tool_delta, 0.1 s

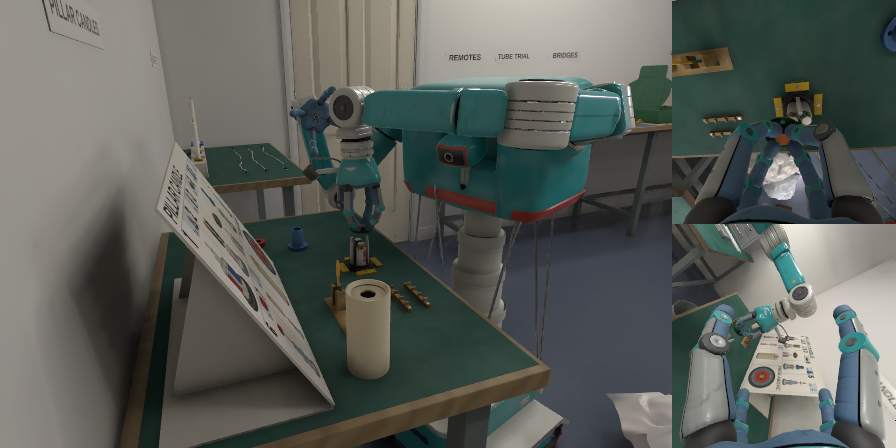R -32 100 964, 25 7 -97, -91 -31 -26, 126, tips 0 -73 123, 72 0 123, 0 72 123, -72 0 123. L 38 266 735, 4 100 -5, -84 6 54, 12, tips 0 11 120, 12 0 122, 0 -15 122, -13 0 122. Camera 366, -1 34 94, 100 3 0

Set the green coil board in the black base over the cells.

R500500500500500500500 L486516508500500499488t500495497i482498489m500518490r519498488
